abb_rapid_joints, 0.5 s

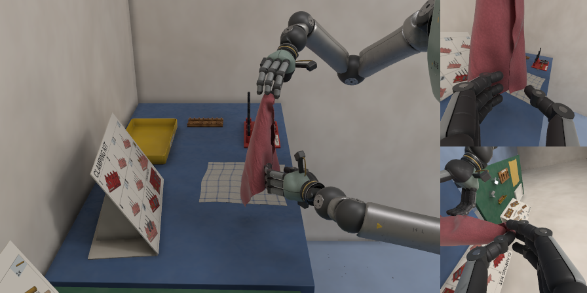R joints 36 38 -15 117 -71 0 66, 547 -56 1267, 32 87 -38, 13 36 93, 0, tips 0 -7 143, 23 -2 144, 0 9 148, -23 3 144. L joints 1 24 -21 104 -40 1 111, 514 -16 1052, 46 -88 -15, -89 -46 -1, 35, tips 0 28 145, 23 -26 146, 0 -25 146, -23 -26 146. Torso joints 904. Base. Camera 589 1168 1699, 6 -90 -43, -100 -6 -2
T_ROB_R: MoveAbsJ [35.7,37.8,-15.4,116.7,-70.7,-0.3,65.8], vmax, fine, tool0;
T_ROB_R: g_MoveTo 0.0;
T_ROB_R: Set_thumb [0.0,-6.7,142.6];
T_ROB_R: Set_index [23.0,-2.4,144.1];
T_ROB_R: Set_middle [0.0,9.3,148.1];
T_ROB_R: Set_ring [-23.0,3.2,144.0];
T_ROB_L: MoveAbsJ [1.3,23.5,-20.7,104.3,-40.5,1.2,111.0], vmax, fine, tool0;
T_ROB_L: g_MoveTo 35.4;
T_ROB_L: Set_thumb [0.0,27.7,144.6];
T_ROB_L: Set_index [23.0,-26.1,146.2];
T_ROB_L: Set_middle [0.0,-25.3,146.3];
T_ROB_L: Set_ring [-23.0,-25.7,146.3];
Set_torso [904.4];
Set_base [0.0,0.0,0.0];

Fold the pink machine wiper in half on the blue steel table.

T_ROB_R: Set_thumb [0.0,0.3,139.6];
T_ROB_R: Set_index [23.0,-2.6,144.1];
T_ROB_R: Set_middle [0.0,-1.6,143.6];
T_ROB_R: Set_ring [-23.0,3.1,144.0];
T_ROB_L: MoveAbsJ [2.5,21.6,-22.1,103.4,-39.5,-0.8,109.9], vmax, fine, tool0;
T_ROB_L: g_MoveTo 35.9;
T_ROB_L: Set_thumb [0.0,28.2,144.7];
T_ROB_L: Set_index [23.0,-26.4,146.3];
T_ROB_L: Set_middle [0.0,-25.6,146.3];
T_ROB_L: Set_ring [-23.0,-26.0,146.3];
Set_base [0.1,-0.1,0.0];
